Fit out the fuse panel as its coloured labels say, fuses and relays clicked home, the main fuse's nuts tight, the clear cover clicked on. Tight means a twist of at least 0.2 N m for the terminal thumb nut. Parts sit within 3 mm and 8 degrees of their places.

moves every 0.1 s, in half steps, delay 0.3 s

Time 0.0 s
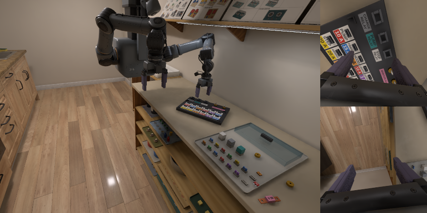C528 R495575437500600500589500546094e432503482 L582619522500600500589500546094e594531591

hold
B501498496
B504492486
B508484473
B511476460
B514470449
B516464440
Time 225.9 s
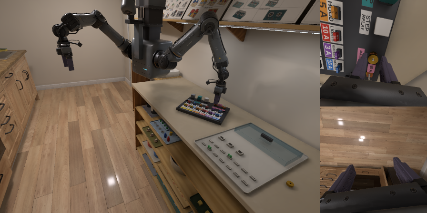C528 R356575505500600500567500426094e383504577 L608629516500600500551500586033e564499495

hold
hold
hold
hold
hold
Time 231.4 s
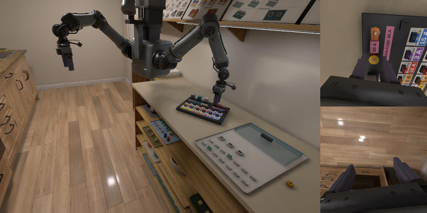C528 R356575506500600500567500426094e384504577 L608629516499600500451500413033e563503489

L500500500500394500500e500502497
L500500500500394500500
L500500500500396500500e500502497
L500500500500394500500
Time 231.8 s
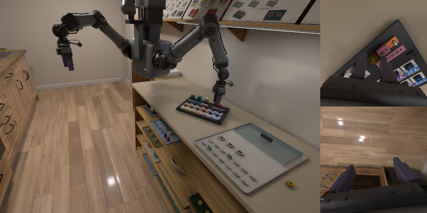C528 R356574505500600500567500426094e384504577 L608629516499600500529500404033e564503489

L500500500500394500500e500502497
L500500500500394500500e499502494
L500500500500394500500e500498500
L500500500500396500500e501502498
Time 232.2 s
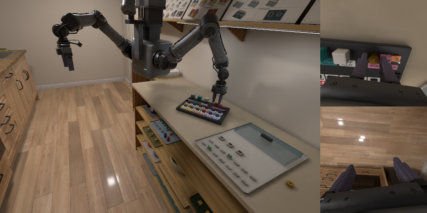C528 R356574505500600500567500426094e384504577 L608629516500600499589500455033e564503489

L500500500500402500500
L500500500500438500500
hold
L500500500500498500500
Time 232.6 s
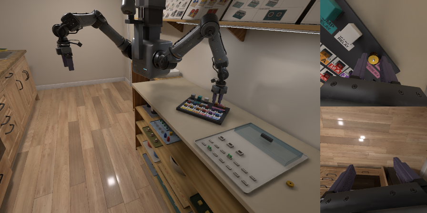C528 R356575505500600500567500426094e384504577 L608629516500600500595500532033e563502490

L500500500500500500467
hold
hold
hold
hold
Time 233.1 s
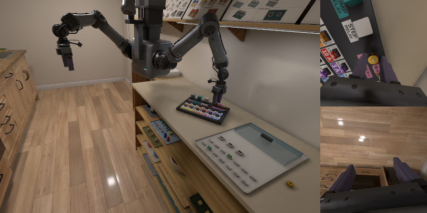C528 R356575505500600500567500426094e384504577 L608629516500600500587500549033e564502491

hold
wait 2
L503500500500542500500e500510483
L503500500500584500500
L503500500500598500500
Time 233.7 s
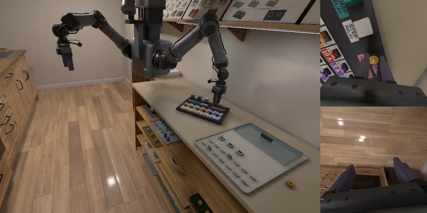C528 R356574505500600500567500426094e384504577 L607629516500600500587500549023e564502491

L502500501500600500500
L502500501500600500500e499512484
L500500500500598500500e499504494
L500500500500598500500e498500499
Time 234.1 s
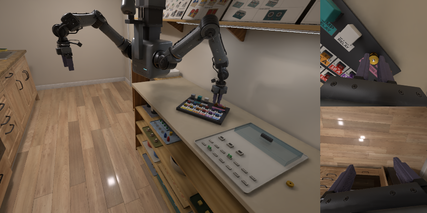C528 R356574505500600500567500426094e384504577 L608629516500600500600500492023e564506485

L500500500500600500500e500500500
L500500500500598500500e500500497
L500500500500598500500e500502497
L499500502500598500500e500502497
